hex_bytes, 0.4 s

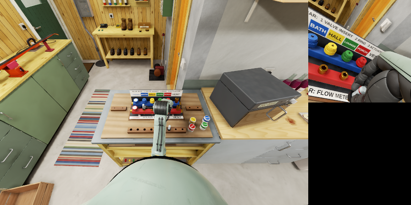R 68 656 478, 3 100 6, 35 -6 93, 7, tips 19 43 149, 31 67 150, 8 70 150, -13 50 71. Base. Head 7 49. Camera 1680, 0 75 66, 100 0 0

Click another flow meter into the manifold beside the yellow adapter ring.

BB49637C67EC8077D7FFF800800800800800800800800800800800800800800800800800
